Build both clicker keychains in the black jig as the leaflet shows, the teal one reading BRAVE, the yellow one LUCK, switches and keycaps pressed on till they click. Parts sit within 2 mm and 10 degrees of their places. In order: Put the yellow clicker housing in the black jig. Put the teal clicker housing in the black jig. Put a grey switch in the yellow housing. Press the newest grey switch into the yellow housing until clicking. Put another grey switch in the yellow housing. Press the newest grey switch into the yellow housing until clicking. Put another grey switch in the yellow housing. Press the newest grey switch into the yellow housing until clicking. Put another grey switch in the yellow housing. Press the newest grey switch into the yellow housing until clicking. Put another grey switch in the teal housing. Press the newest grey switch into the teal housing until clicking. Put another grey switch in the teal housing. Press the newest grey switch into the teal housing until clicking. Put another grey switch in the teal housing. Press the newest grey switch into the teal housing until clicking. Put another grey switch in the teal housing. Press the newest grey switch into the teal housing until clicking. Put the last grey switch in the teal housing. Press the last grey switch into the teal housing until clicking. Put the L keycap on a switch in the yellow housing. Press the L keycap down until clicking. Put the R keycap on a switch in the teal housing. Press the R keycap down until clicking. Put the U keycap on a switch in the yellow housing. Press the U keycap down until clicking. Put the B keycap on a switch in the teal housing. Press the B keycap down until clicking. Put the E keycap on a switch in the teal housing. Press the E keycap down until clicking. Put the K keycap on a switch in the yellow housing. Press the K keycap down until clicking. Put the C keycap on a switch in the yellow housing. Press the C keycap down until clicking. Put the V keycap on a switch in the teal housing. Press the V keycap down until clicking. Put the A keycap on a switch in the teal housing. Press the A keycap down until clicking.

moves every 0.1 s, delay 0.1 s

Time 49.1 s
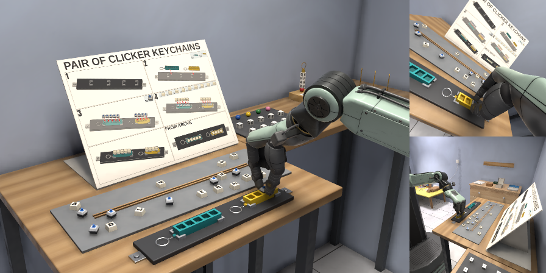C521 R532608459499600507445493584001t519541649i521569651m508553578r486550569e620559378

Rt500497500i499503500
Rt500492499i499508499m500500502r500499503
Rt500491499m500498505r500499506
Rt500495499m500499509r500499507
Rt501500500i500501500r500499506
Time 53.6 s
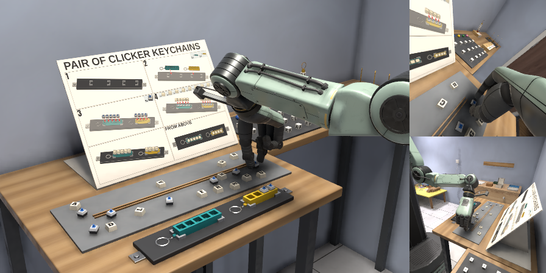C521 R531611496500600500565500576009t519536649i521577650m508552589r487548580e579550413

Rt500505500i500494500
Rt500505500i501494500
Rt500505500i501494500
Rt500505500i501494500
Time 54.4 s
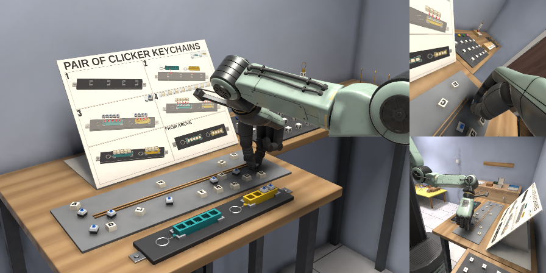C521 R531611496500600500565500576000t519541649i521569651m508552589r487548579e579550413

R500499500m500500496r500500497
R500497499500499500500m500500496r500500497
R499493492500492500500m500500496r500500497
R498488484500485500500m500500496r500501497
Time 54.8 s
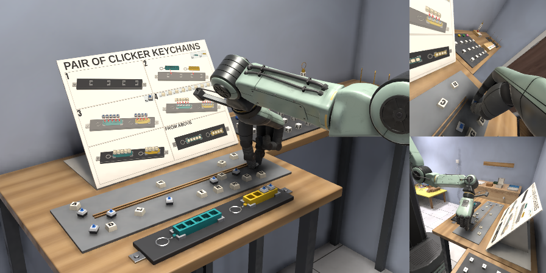C521 R531611496500600500565500576000t519542649i522569651m508553583r487548574e580550413

R499484476501478500500
R499482471501472499500m500501497r500501498
R498482467501468499500
R496485461501463500500r500501498
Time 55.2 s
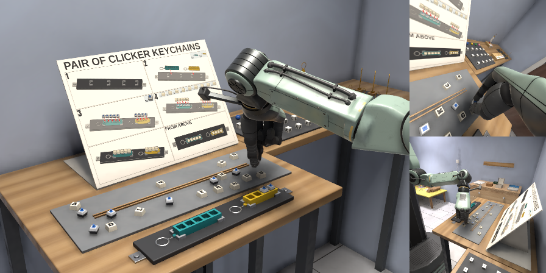C521 R531604486501600501537499593000t519542649i522568651m508553579r487549571e590556402

R496489456500459500500
R497499455500458501500
R498510457501459501500
R498515465501467501500
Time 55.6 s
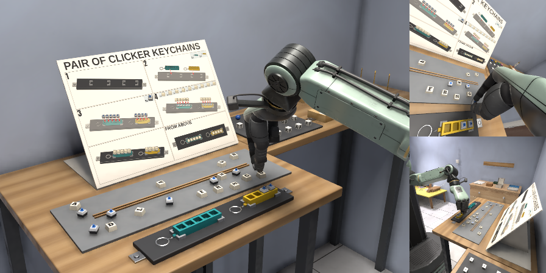C521 R529601465500600503471497596000t519542649i522568651m508554578r486550569e613560384

R498513477500477501500
R499508489499488501500
R499503497
R500501499
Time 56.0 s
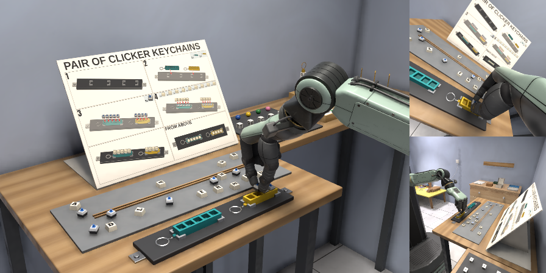C521 R529605457499600504445496583000t519542649i522568651m508554578r486550569e618560380

hold
R500500500
hold
R499501500500499500500
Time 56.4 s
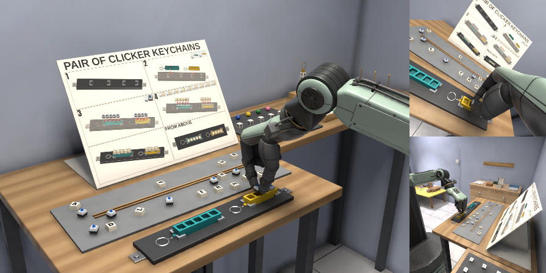C521 R529605456499600503445497583000t519542649i522568651m508554578r486550569e618560380

R500504500501498500500
R500505500501498500500
R501505499501499500500
R500504500
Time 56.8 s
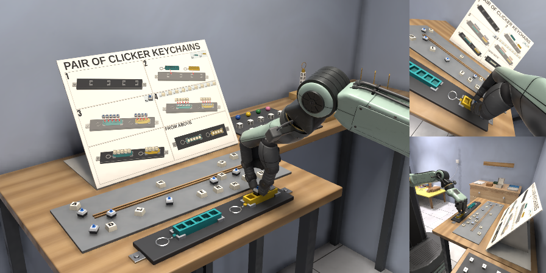C521 R529607456499600504443496582000t519542649i522568651m508554578r486550569e618559380

R500503500
R500502500t501504499i501496499
Rt500501500i500499500
Rt500499500i500501500
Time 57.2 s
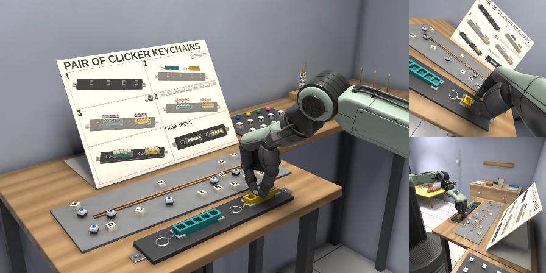C521 R529608456499600505443495582000t519542649i522569651m508554578r486550569e619559380

hold
Rt500499500i500501500
Rt500499500i500501500
Rt500495500i499505500
Rt501492500i499509499m500500502r500499505
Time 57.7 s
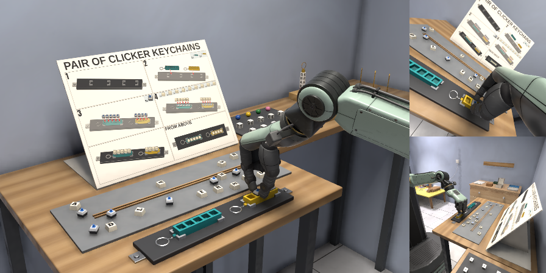C521 R529608456499600505443495582003t519540649i522570651m508554578r486550569e619559380

Ri499507499m500497505r500499507
Rt500498500i499503500m500497506r500499507
Rt500502500m500500504r500499505
Ri500499500m500500503r500499503
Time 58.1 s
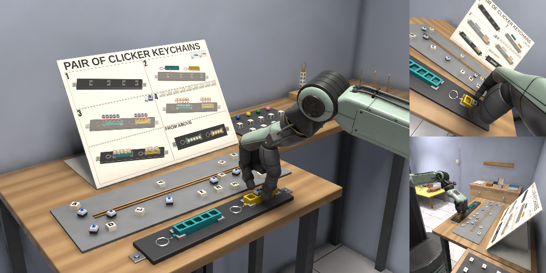C521 R529608456499600505443495582011t520534649i520578651m508551584r487549577e619559380

R500497500m500500503r500500502
R500492501m500500503
R498488503m500500503r500500501
R494489508m499501502
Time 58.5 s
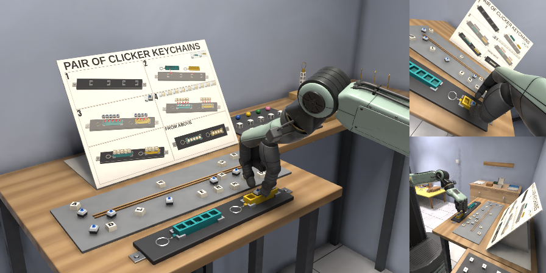C521 R528605457499600505443495582009t520536649i521577650m508551587r487549579e618560380

R493493511m499501502
R494497510
R496501507
R498504503
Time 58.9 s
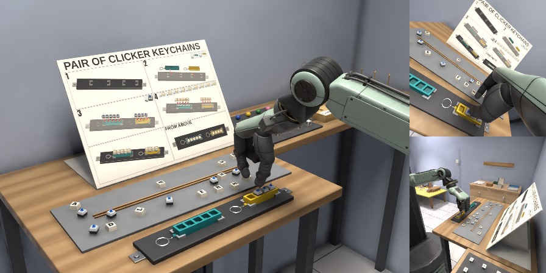C521 R526603461499600505443495582010t520535649i521577650m508552589r487548580e615560383

R500507500
R500510500
R501513500
R501512500
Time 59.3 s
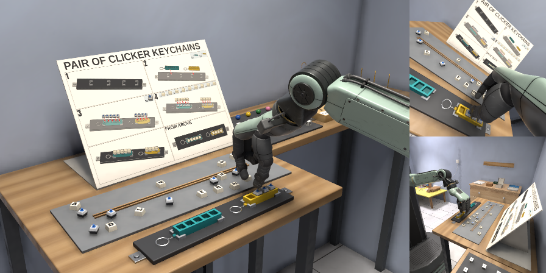C521 R525604461498600505443495582010t519536649i521577650m508552589r487548580e614560383

hold
hold
R501504500
R501497501501501500500
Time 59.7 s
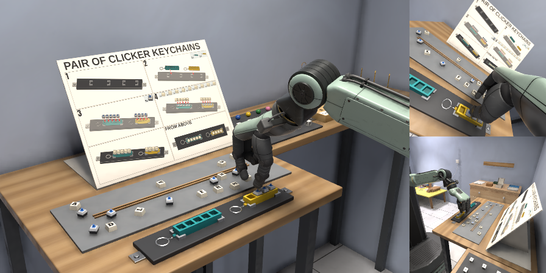C521 R526604461499600504443496582009t519536648i521577650m508552589r487548580e614560384

R498495506501507500500
R497496510500515500500
R496498516499524500500
R494500522499530500500
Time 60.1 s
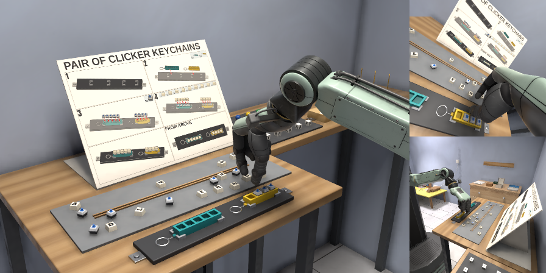C521 R525603464500600503457497590010t520536649i521577650m508552589r487548580e611560385

R493500527499535500500
R493500529499539500500
R493501529499540500500
R493504528499539500500
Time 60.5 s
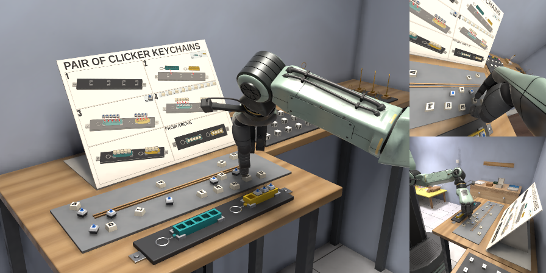C521 R522604476500600501511499599010t520536649i521577650m508552589r487548580e597558395

R494506525499534500500
R495505519499526499500
R497504512500516499500
R499501505500507500500
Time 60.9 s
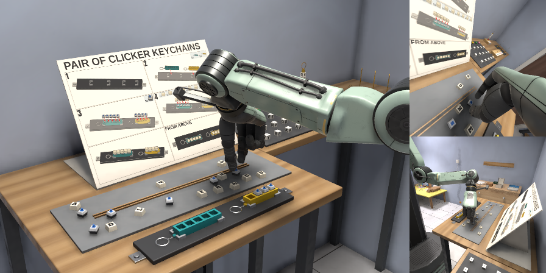C521 R519606486500600500554500584010t520536649i521577650m508552589r487548580e579552408

R501500501500502500500
hold
R500500500
R499502500
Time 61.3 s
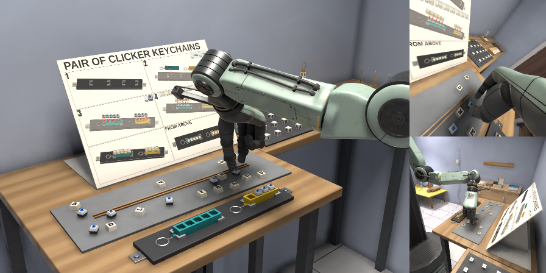C521 R520606486500600500557500582010t520536649i521577650m508552589r487548580e576550410

R500507500
R500510500
R500510500
R500508500
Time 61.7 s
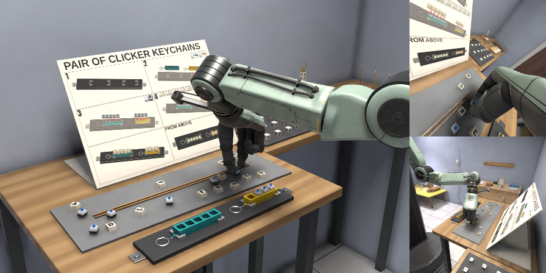C521 R519609486500600500557500582010t520536649i521577650m508552589r487548580e576550410

R500506500
R500503500t500503500i500497500
Rt500506500i501495500
hold
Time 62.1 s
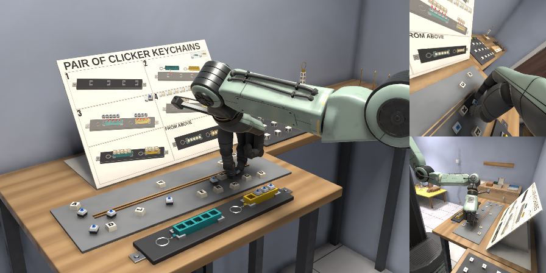C521 R519612486500600500557500582006t520538649i521575650m508552589r487548580e576550410

Rt500505500i501495500
Rt500505500i500495500
Rt500501500i500499500
Rt500504498i500496498m500500499r500500499
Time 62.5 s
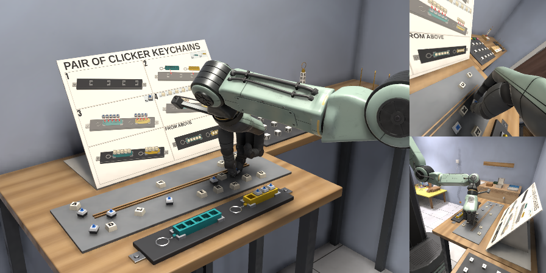C521 R519611486500600500557500582000t520542649i521571651m508552589r487548580e576550410

Rt501506497i501494497m501500496r500500496
hold
R500499500t501507499i501495499m500500496r500500496
R501496497500497500500t500506499m500500496r500500497
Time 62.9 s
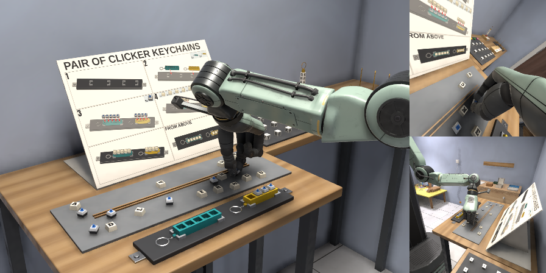C521 R519611486500600500557500582000t520543648i522570649m508552586r487548576e576550410

R502492491500491500500m500500496r500500497
R503489484500484500500m500500496r500501497
R503486477501476500500
R504485471501471500500i501494498m500501497r500501497
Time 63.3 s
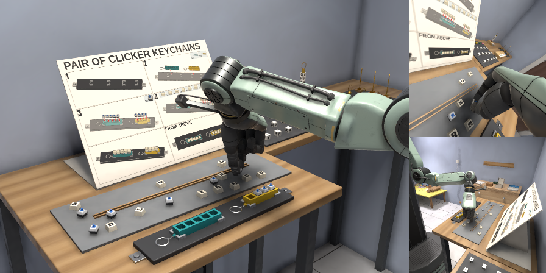C521 R520607481500600500541500591000t519544649i522570650m508553581r487549572e581553405

R505487466501465500500
R506489463501461500500
R507495461501459500500t501506498m500500499r500501499
R506503462501460501500
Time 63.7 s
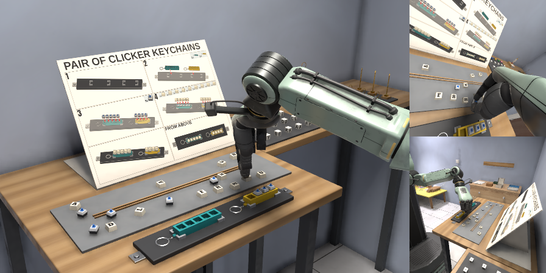C521 R523602466500600502488498599000t519543649i522570650m508554578r487550570e600559392

R505508468501467501500
R504509477500477501500
R502507487499487501500
R500503496499494501500
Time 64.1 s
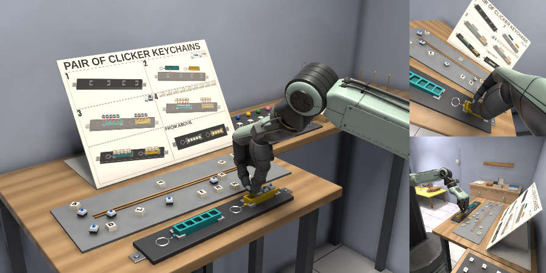C521 R525605454499600503447497585000t519543648i522570650m508553578r487551569e616560382

hold
hold
R500501499
R500503499501500499500
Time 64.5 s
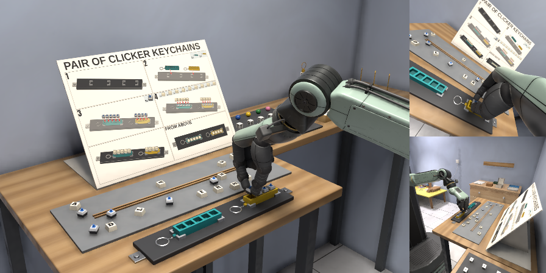C521 R525605454498600503444496583000t519543648i522570650m508553578r487551569e617560381

R500505498502499498500
R500505499
R500505499
R500503500
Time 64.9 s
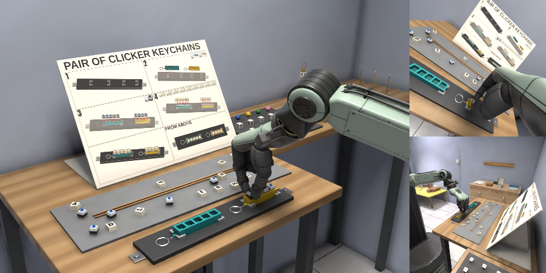C521 R525607453500600505444496582000t519543648i522570650m508553578r487551569e618560381

R500502500t501505499i500496499
Rt500502500i500499500
Rt500499500i500501500
hold
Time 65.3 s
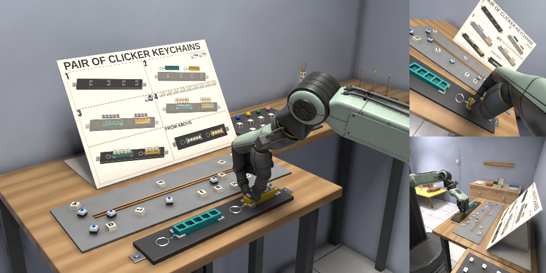C521 R525608453500600505444496582000t519543649i522570650m508553578r487551569e618560381

Rt500499500i500501500
Rt500499500i500501500
Rt500497500i499503500
Rt500495500i499504500
Rt501494500i500503500
Rm500500502r500499502
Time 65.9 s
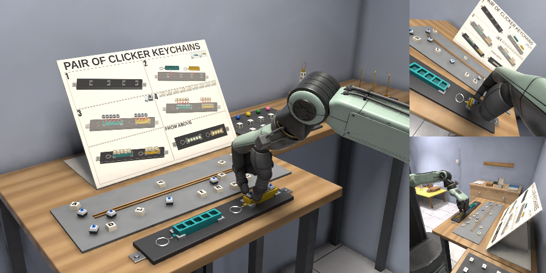C521 R525608453500600505444496582005t519539649i521574650m508553578r487551569e618560381

Rt500499500i500501500m500498504r500498506
Ri499501500m500498505r500499507
R500499500i499501500m500498505r500499507
R500494501m500498504
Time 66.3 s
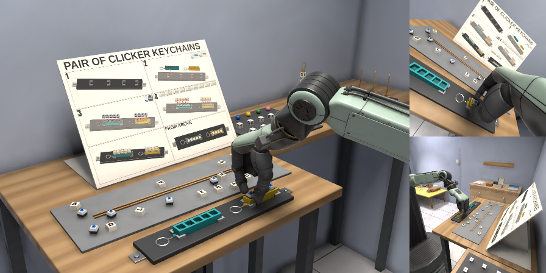C521 R525608453500600505444496582009t519536649i521576650m508552581r487549574e618560381

R499489502m500500503r500500503
R496488506m500500503
R494490511r500500501
R493495511m500501502
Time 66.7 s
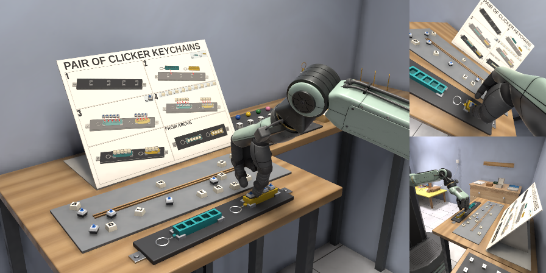C521 R524604454500600505444496582008t519536649i521577650m508550586r487549579e616560382

R495500509
R498503505m499501502
R499505502m499501502
R500509500
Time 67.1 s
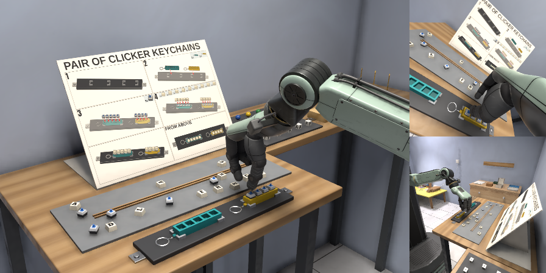C521 R522604458500600504444496582009t519536649i521577650m508551588r487549579e613560384

R500512499m500501501
R501513500t501500500
hold
Rt502499501
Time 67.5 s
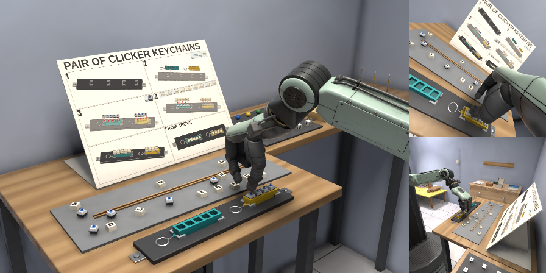C521 R522604458499600504443496582009t518536648i521577650m508552590r487549579e612560385

hold
R501510500
R501504499
R499497499
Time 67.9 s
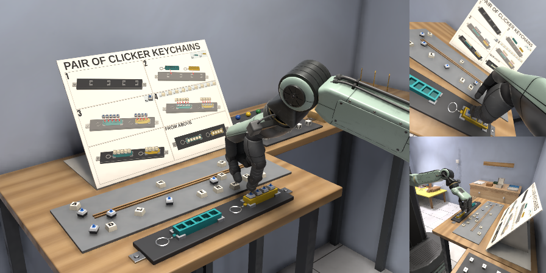C521 R522604458500600504444497582009t519536649i521577650m508552590r487549579e612560385

R488495499501504500500
R475496498500510500500
R460499495499516500500
R448501494499520500500t499500500
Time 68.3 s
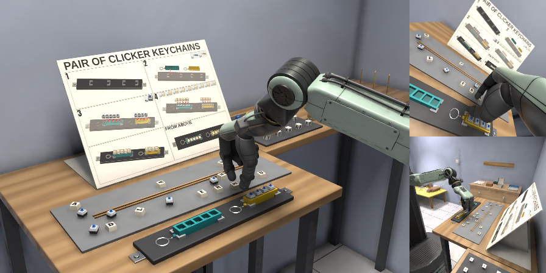C521 R517603458500600504450497586010t520535649i521577650m508552590r487549579e608560387

R445503495499521500500
R448505495498520501500
R456505495498517501500
R466505496499514501500
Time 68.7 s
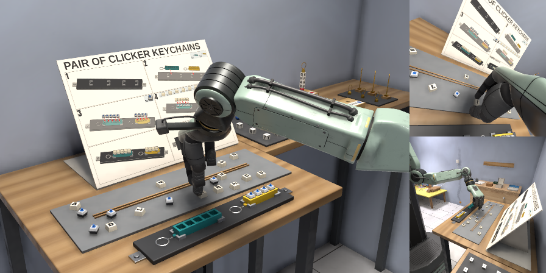C521 R494605455501600501479499598010t519535649i521577650m508552590r487549579e584555395

R478503497499509501500
R491501499
hold
hold
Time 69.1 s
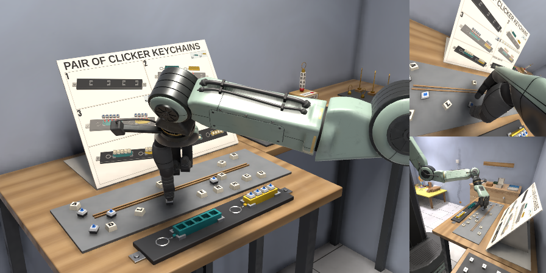C521 R483606454500600500493500600010t519535649i521577650m508552590r487549579e572551398

hold
hold
R499505500
R500510500
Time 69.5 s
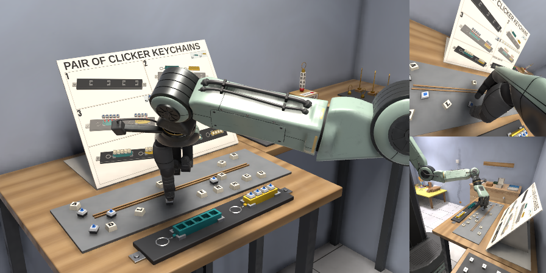C521 R483606454500600500492500600010t519535649i521577650m508552590r487549579e572551398

R500511500
R500509500
R500506500
R500503500t500503500i500499500
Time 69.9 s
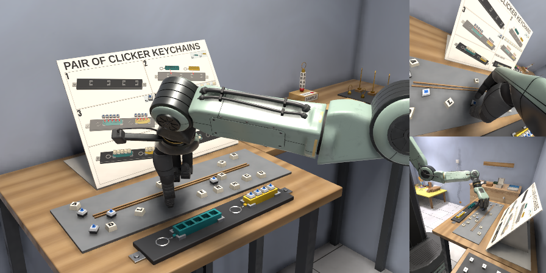C521 R483611454500600500492500600010t519535649i521577650m508552590r487549579e572551398

Rt500507499i500495500
R500501500
Rt500505500i500495500
Rt500503500i501495500
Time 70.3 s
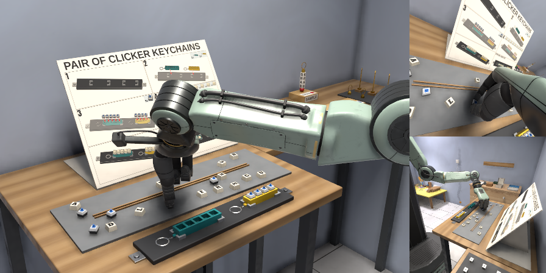C521 R483612454500600500492500600002t519541648i521572650m508552590r487549579e572551398

Rt500501499i500497499m500500499
Rt501505498i501494498m500500497r500500497
Rm500499496r500500496
R500500500t501506499m500500496
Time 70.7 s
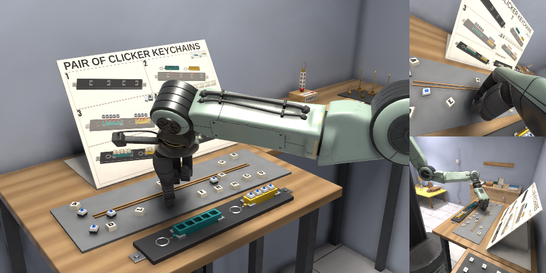C521 R483612454500600500492500600000t519542648i521570650m508553588r487549578e572551398

R500499500i501495499m500500496r500500497
R501497499m500500496r500500497
R507495495501496500500t501506498m500500496r500500497
R514492490501491500500i501494498m500500496r500501497
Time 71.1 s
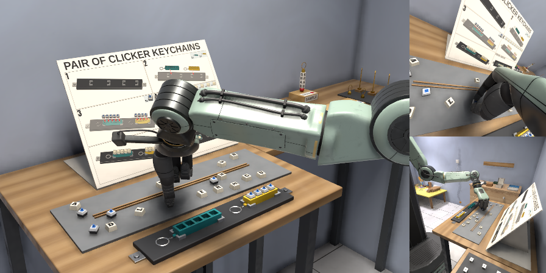C521 R483611453500600500492500600000t520543648i522570650m508552583r487549574e572551398

R523490484501485500500
R530489480501481500500m500501497r500501498
R534491477501479500500
R534492476501478501500r500501498
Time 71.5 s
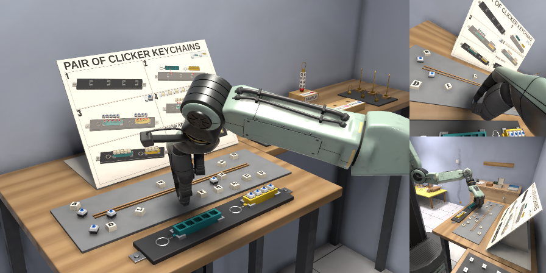C521 R494606446500600502468498595000t520543648i522569650m508553579r487550571e593558391

R528497480501481501500
R520501486501486500500
R511503493500492500500
R504502498
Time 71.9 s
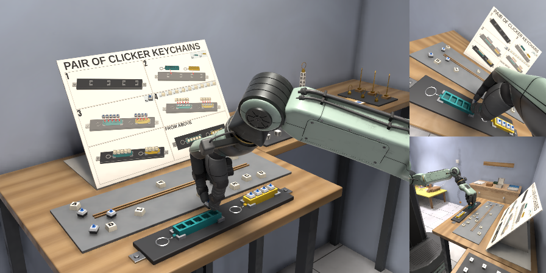C521 R505605438498600504445496584000t520543648i522569650m508554578r487551569e608560386

hold
hold
R500503499501501498500
R500505499502501497500
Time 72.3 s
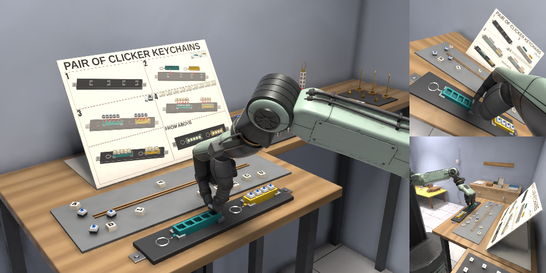C521 R506605438498600503444496583000t520543648i522569650m508554578r487551569e608560386

R499505500
R500505500
R500504500
Rt501505499i500496499
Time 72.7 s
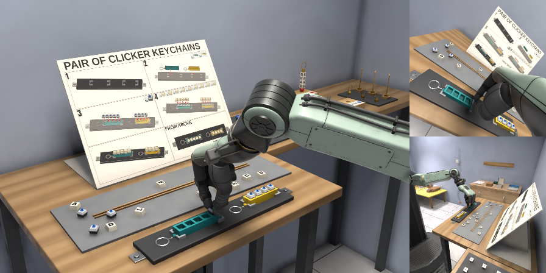C521 R506608438501600505445496583000t520543648i522569650m508554578r487551569e607560386

R500500500t500502500i500499500
Rt500499500i500501500
hold
Rt500499500i500501500
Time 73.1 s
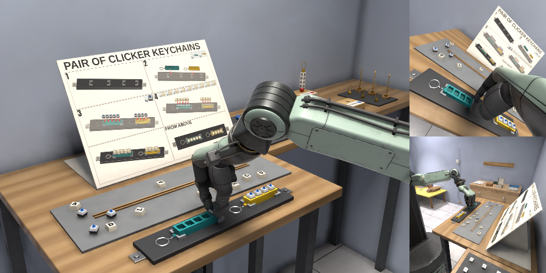C521 R506608438501600505445496583001t519542648i522570650m508554578r487551569e607560386

Rt500499500i500501500
Rt500497500i499503500
Rt500495500i499505500
Ri500504500
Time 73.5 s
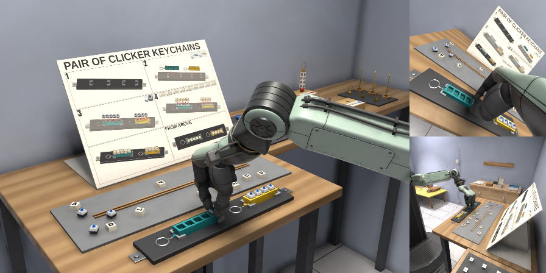C521 R506608438501600505445496583003t519540648i522572650m508554578r487551569e607560386

Rt500498500i500503500m500500502r500499503
R500499500m500498505r500499506
R500494500i499501500m500500504r500498507
R499488502t500499500m500497505r500499506
